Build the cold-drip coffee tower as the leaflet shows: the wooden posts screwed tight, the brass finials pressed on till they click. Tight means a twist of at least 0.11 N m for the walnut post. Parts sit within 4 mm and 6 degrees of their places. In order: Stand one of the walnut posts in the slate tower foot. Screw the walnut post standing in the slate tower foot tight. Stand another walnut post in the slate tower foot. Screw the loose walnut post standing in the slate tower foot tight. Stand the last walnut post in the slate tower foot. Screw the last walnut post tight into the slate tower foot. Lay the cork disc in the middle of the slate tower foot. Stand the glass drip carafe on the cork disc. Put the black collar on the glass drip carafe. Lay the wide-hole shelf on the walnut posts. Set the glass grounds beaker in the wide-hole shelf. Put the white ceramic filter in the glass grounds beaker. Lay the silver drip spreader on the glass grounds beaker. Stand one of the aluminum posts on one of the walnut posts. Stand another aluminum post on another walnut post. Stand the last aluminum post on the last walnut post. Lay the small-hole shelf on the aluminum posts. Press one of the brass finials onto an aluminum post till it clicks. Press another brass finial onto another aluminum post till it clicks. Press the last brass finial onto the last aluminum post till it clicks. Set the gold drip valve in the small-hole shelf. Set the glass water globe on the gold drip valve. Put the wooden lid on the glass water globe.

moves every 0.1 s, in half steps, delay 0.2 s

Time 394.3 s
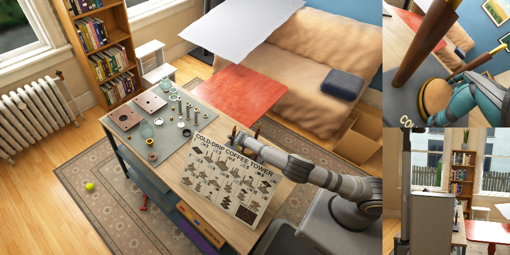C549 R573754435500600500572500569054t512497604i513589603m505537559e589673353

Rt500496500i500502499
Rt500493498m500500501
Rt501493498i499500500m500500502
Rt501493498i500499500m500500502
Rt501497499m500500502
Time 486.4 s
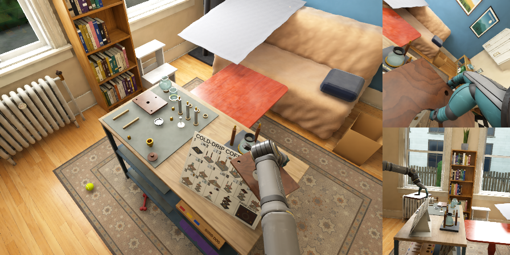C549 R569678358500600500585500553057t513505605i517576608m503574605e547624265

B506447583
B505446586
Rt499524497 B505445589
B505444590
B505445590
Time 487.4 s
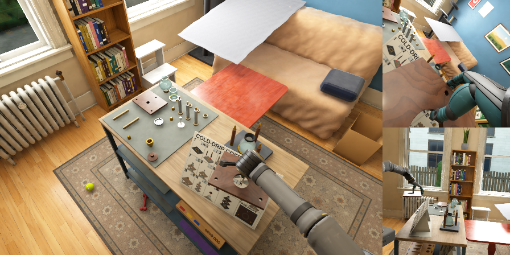C549 R544678357500600500540500592057t513505605i517576608m503575605e580623267

B504456571
B503459564
B502463558
B502469550
B501474543
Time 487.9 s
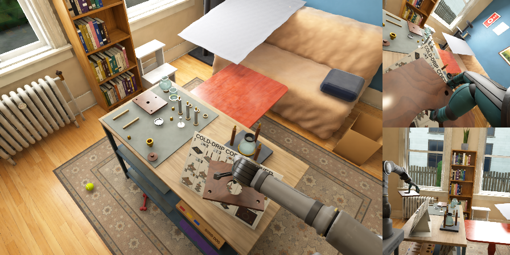C549 R535679352500600500516500599057t513505605i517576608m503575605e591623273

B501479534
B500484525
B501490516
B500495507
B502492501
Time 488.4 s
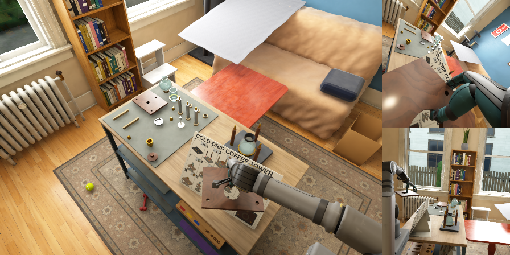C549 R531679349500600500503500600057t513505605i517576608m503575605e596623277

B505481499
B510466499
B514453499
B516444499
B517439499
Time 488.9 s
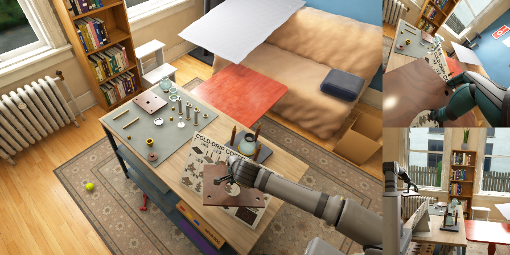C549 R534678357500600500503500600057t513505605i517576608m503575605e601623289

B518438499
B517441499
B515447499
B512457499
B509470499
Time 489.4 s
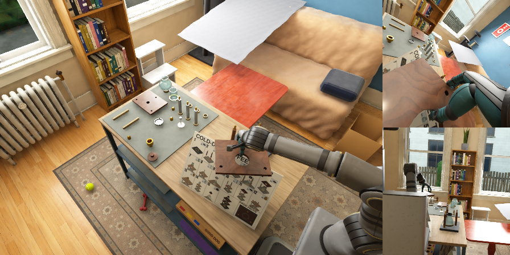C549 R546679387500600500503500600057t513505605i517576608m503575605e613623317

B505485500
Rt498524497i501491500
hold
hold
hold
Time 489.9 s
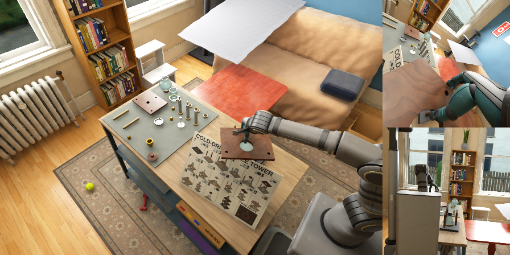C549 R551679396500600500503500600057t512505605i518575607m503575605e616623325

R511508515500506500500
R525516527500512500500
R543526550500520500500t501524497i499492501
R561534567500526500500
R574542580500526500500
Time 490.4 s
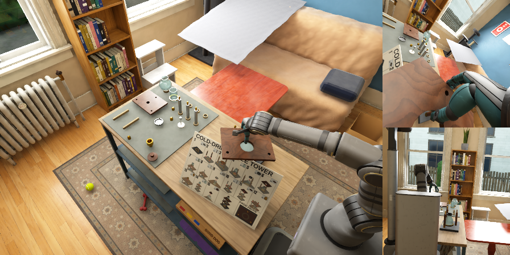C549 R553680398500600500507500600057t511505605i518575607m504575605e615623325

R582552584500524500500
R578568580500522500500
R570582572500520500500
R557588559500520500500
R546584546500518502500t502524497
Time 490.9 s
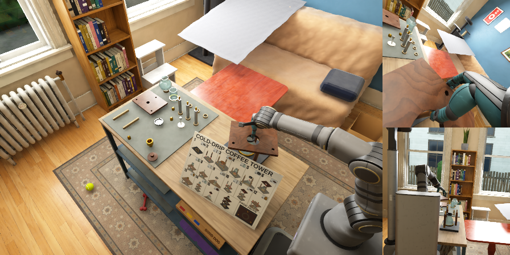C549 R567689413500600500523500597057t512505605i518576607m503575605e612625330

R532566534500514502500
R521546521500510500500
R511526511500506500500
R506512504
hold
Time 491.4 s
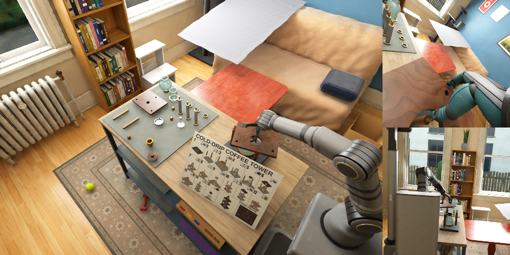C549 R574703421500600500533500594057t513505605i518576607m503575605e606629334

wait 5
R502502500
hold
hold
R502500500
hold
hold
B500501499
B497509490
